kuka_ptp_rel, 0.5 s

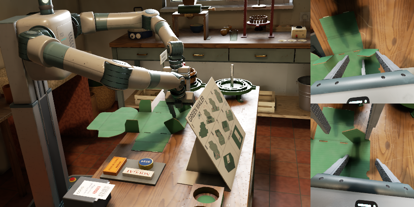R joints 79 26 -104 83 -87 43 -27, 684 -27 21, 12 46 -88, 98 -19 3, 101. L joints 89 22 -107 88 93 -65 -34, 642 53 81, 0 -14 -99, 99 -17 3, 101. Torso joints 738. Base. Camera 784 -1560 747, -15 91 -39, 99 13 -7

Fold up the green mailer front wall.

R: PTP_REL {A1 0.24, A2 -0.16, A3 -0.50, A4 -0.24, A5 0.52, A6 -0.33, A7 -0.24}
R: GRIP(100.4)
L: PTP_REL {A1 1.97, A2 2.62, A3 -2.24, A4 8.92, A5 -1.82, A6 1.82, A7 6.35}
L: GRIP(99.6)
